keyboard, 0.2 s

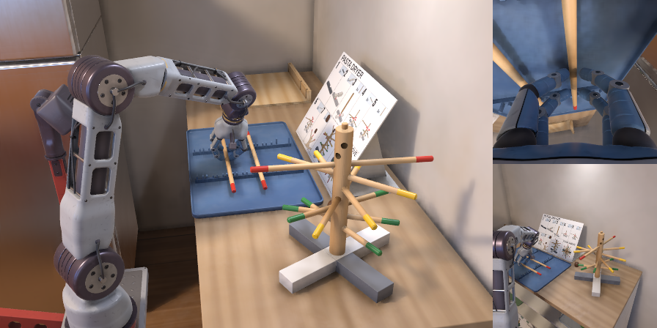R -85 681 1323, -18 90 40, -98 -14 -13, 14, tips 19 -15 146, 18 14 146, -18 14 146, -18 -15 146. Camera 722, -2 48 88, 100 4 0

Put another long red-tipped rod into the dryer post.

> f4 w1 x1
